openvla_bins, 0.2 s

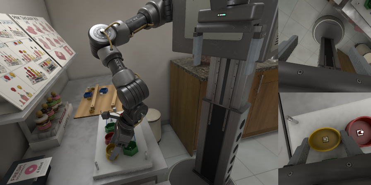R -109 231 602, -45 84 30, -19 -42 89, 65. L 193 -68 356, 8 90 44, -61 -30 73, 110. Base. Camera 506, -8 -90 -44

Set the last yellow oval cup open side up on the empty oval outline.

128 128 128 128 128 128 186 128 128 128 128 128 128 255 128 128 128
